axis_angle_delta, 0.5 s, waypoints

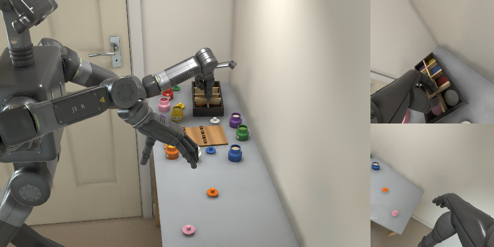R 383 -328 338, 0 0 -100, 100 0 0, 96, tips 15 -12 123, 21 106 124, 4 106 125, -13 107 122, -28 104 102. L 575 458 71, 0 -9 -100, -6 -99 9, 12, tips 15 -33 125, 24 -60 125, 7 -60 125, -10 -40 66, -21 -39 59. Base. Camera 360 -1267 1030, 6 84 -53, 100 -7 -1

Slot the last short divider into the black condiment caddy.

right position: 0.0 0.1 0.0; rotation: -0.12 0.97 0.20 0.1
left position: -0.1 0.0 -2.1; rotation: -0.19 0.97 0.18 0.1; gripper: 1.3; thumb: 0.0 0.0 -0.1; index: 0.0 -0.1 0.0; middle: 0.0 0.0 0.1; ring: 0.0 0.0 0.0; little: 0.0 0.0 0.0
base: 0.0 0.0 0.0
